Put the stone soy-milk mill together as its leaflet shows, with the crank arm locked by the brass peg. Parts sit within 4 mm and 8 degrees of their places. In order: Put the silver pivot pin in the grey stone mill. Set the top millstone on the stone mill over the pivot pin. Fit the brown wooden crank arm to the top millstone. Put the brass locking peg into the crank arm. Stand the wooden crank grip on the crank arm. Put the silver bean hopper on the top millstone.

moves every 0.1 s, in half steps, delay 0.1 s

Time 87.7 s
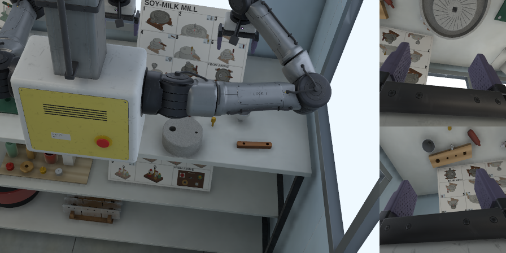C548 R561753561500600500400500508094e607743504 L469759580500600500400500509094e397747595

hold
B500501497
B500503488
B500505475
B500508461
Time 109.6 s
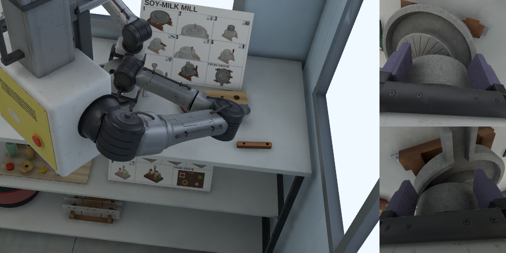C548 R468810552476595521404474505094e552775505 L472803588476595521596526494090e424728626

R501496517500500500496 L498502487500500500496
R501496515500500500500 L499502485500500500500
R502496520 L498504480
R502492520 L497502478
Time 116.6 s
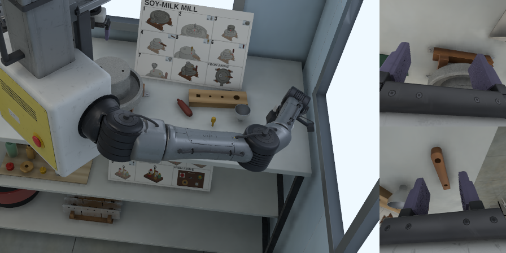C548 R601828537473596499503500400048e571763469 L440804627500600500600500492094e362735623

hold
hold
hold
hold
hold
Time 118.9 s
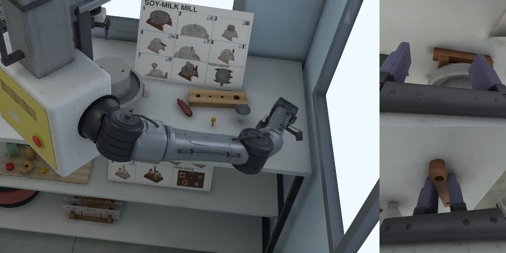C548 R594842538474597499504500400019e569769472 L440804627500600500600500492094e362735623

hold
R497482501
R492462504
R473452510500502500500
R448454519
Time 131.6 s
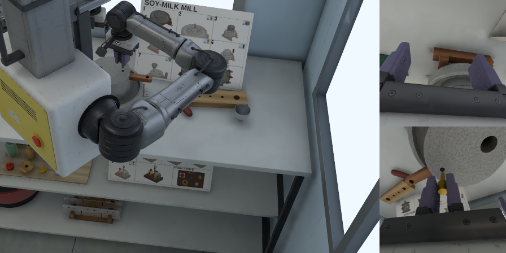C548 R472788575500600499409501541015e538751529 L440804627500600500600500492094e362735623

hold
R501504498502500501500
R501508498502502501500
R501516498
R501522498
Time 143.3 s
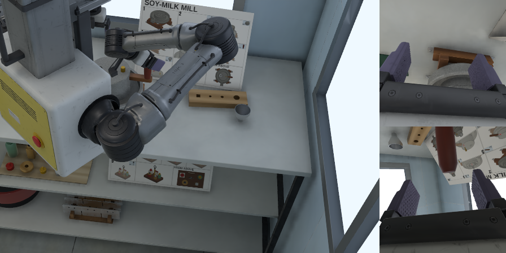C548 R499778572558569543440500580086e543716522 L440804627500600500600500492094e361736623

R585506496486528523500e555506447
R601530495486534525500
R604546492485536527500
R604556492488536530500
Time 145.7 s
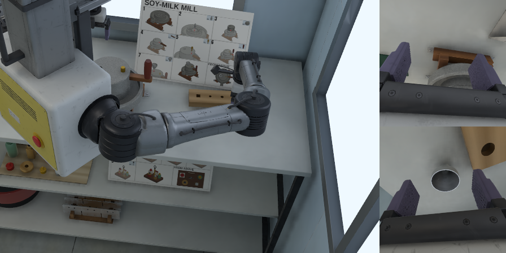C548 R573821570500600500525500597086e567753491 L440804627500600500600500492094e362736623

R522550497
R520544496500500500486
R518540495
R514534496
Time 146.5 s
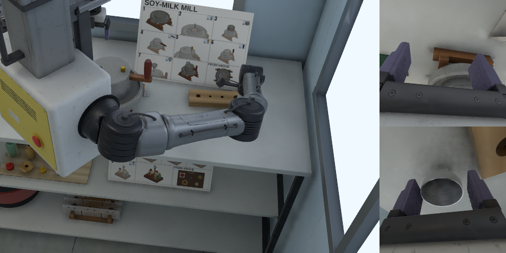C548 R579835569500600500525500597072e564761493 L440804627500600500600500492094e361736623

R501500498500500500460
R500500500500500500460
R500500500500500500490
R500500500500500500490
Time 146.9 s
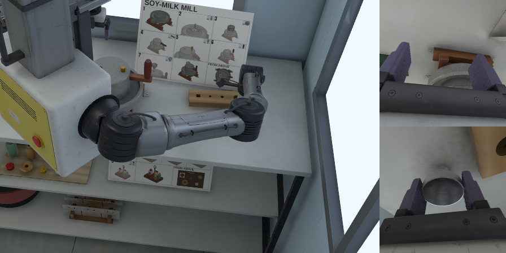C548 R579835568500600500525500597057e564761493 L440804627500600500600500492094e361736623

R500500500500500500490
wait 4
R498482499
R491462501
R472448503500498500500e512464489
R444444503500496500500
R420436506500494500500
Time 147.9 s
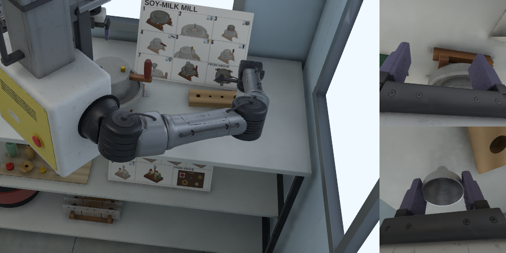C548 R577828569500600500525500597057e566757492 L440804627500600500600500492094e361736623

R406430505500492500500
R399426507499492502500
R397426506499492502500e498460512
R396424508499492502500e495456522
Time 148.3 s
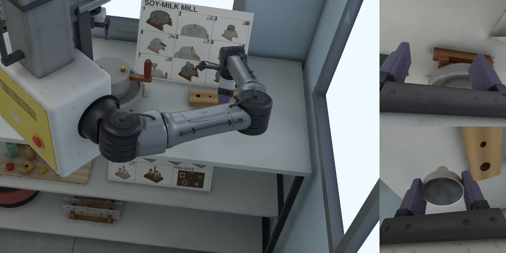C548 R556812570500600501519499598057e568747491 L440804627500600500600500492094e362735623

R396424508500492500500e491454527 Le500500500
R397426506498492499500
R399422507499492502500
R399428507499492502500
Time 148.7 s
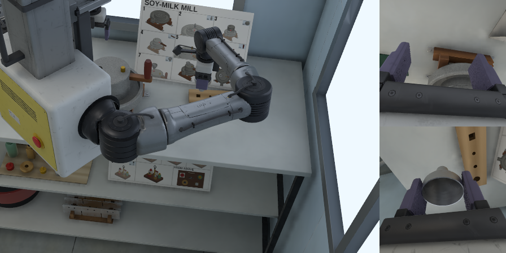C548 R538798571501600501514499599057e566740495 L440804627500600500600500492094e362735623

R399424507499492502500
R399426507500492500500
R398426509500492500500
R394428508500492500500e458450551
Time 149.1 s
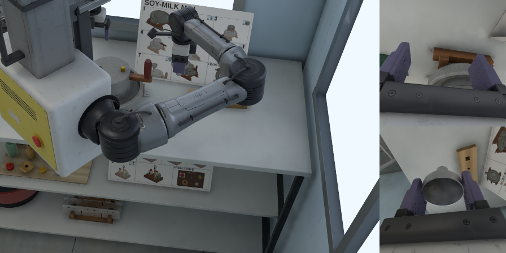C548 R517783572500600501509499600057e561732504 L440804627500600500600500492094e362735623

R393436507499492502500
R386460507500490500500
R382488508500490500500
R378514506500490500500
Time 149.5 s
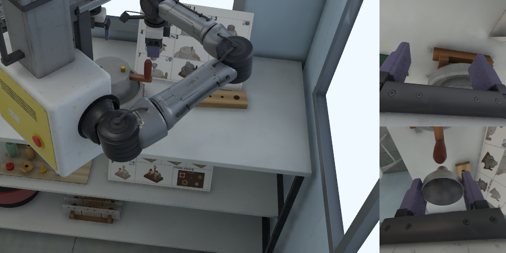C548 R494771574500600501502499600057e551724515 L440804627500600500600500492094e362735623

R380530507499490502500
R382540508499490502500
R386542507500492500500
R399540507500492500500e424516551
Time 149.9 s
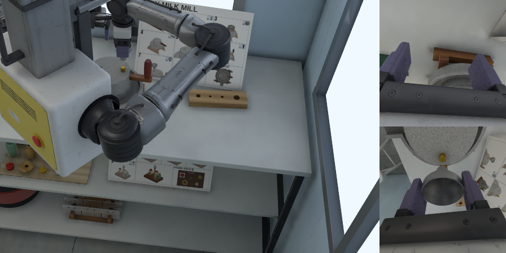C548 R466777576500600500494500600057e532727532 L440804627500600500600500492094e362735623

R418536505500494500500e437512538
R451534503502496501500
R477530501
R496520501
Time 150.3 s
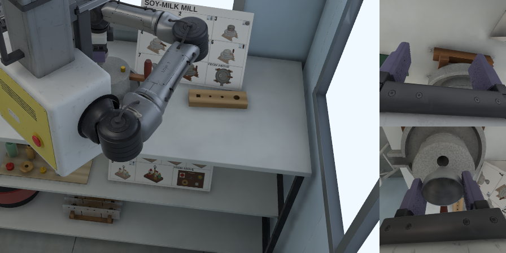C548 R451784577500600500491500600057e523730538 L440804627500600500600500492094e362735623

hold
hold
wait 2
R500502500
R500508500
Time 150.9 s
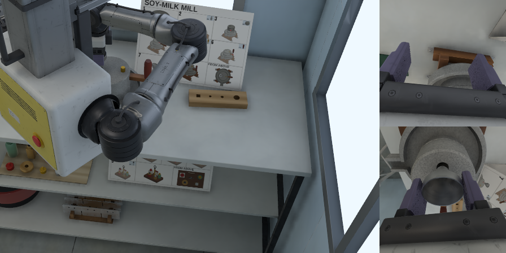C548 R451786577500600501491499600057e523731538 L440804627500600500600500492094e362735623

R500518500
R500524500
R500526500
R500524500502500501500
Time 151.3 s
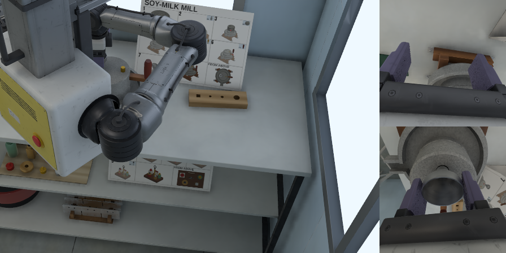C548 R451789577500600501491499600057e523733538 L440804627500600500600500492094e362735623

R500516500
hold
hold
hold
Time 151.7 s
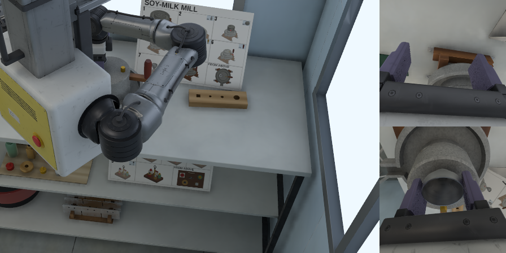C548 R451793577500600501491499600057e523735538 L440804627500600500600500492094e362735623

R500500500500500500515
hold
hold
hold
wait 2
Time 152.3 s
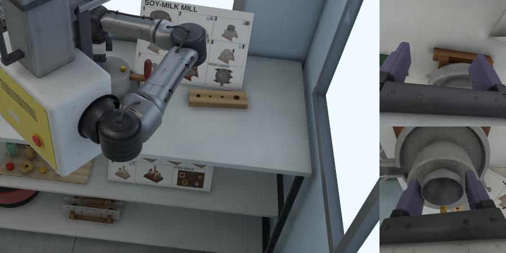C548 R451793577500600501491499600071e523735538 L440804627500600500600500492094e362735623

R500488500
R500468500
R500442500500500500522
R500422500
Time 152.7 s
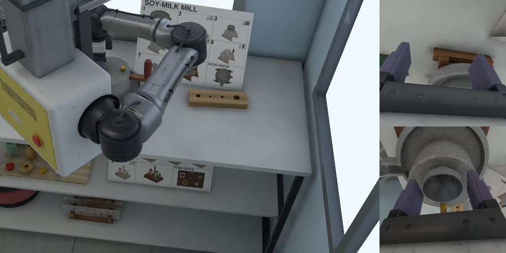C548 R451790577500600501491499600072e523733538 L440804627500600500600500492094e362735623

R500408500498500499500
R500404500
R500416500e496450492
R500436500e496460492
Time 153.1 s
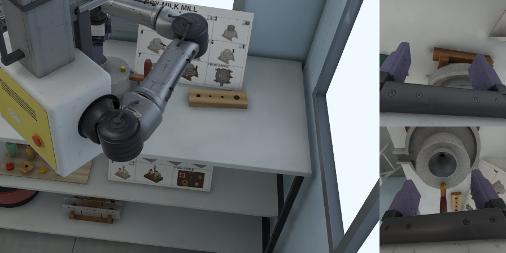C548 R451770576500600501491499600091e523721536 L440804627500600500600500492094e362735623

R500462500
R500484500
hold
hold
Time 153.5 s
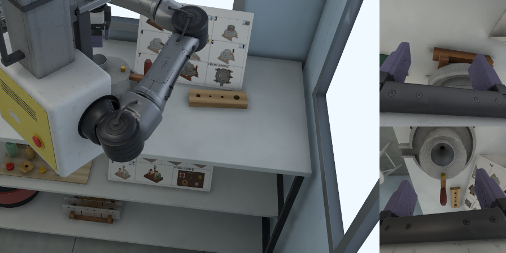C548 R451763576500600501491499600094e523718536 L440804627500600500600500492094e362735623

hold
hold
hold
hold
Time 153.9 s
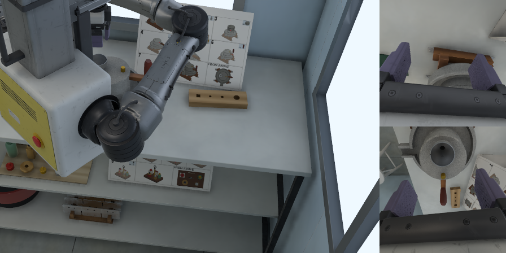C548 R451763576500600501491499600094e523718536 L440804627500600500600500492094e362735623

hold
hold
hold
hold
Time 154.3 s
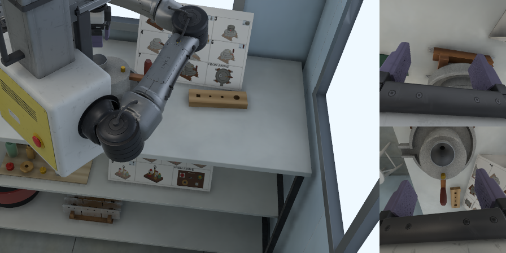C548 R451763576500600501491499600094e523718536 L440804627500600500600500492094e362735623

done
